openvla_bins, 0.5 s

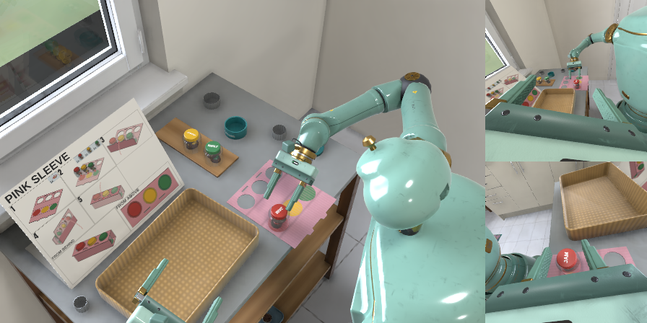R 94 102 1327, -46 89 -2, -83 -42 37, 58. L -97 225 918, 39 -59 70, 81 59 4, 110. Base. Camera 1189, -1 -64 -77

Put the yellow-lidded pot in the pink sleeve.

70 72 166 129 168 175 140 128 128 128 128 128 128 255 128 128 128
